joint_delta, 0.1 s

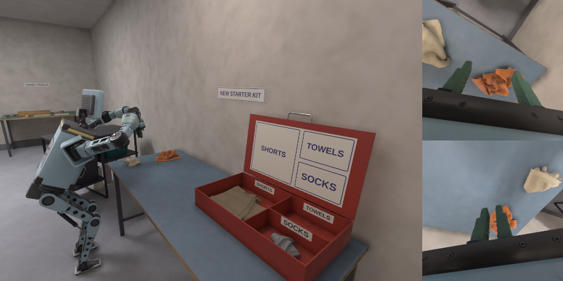R joints 141 50 -75 101 106 -104 20, 495 -246 1142, 21 14 -97, -59 81 0, 13. L joints 146 26 -98 71 103 -93 -26, 622 178 1094, 18 -1 -98, 93 33 17, 71. Torso joints 368. Base. Camera -10 -1936 1561, 56 78 -26, 81 -58 1

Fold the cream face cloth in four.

R500501500500500500499500 L500499500500500500500500 B500507500
